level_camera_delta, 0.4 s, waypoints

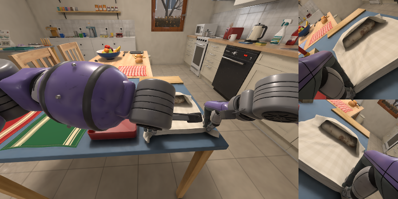R 214 299 258, 0 100 1, -7 -1 100, 0, tips 13 36 125, 19 49 125, 5 48 126, -13 47 122. L 14 299 242, 0 100 2, 6 2 -100, 0, tips 14 -35 125, 17 -50 125, 3 -47 125, -12 -47 122. Base. Camera 335, 0 57 82, 100 0 0

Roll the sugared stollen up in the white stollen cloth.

R500467511499500500500t505527489i500485494m500494497r500500500 L499466510500500500500t503473489i503514494m501506496r500499500 B501500500
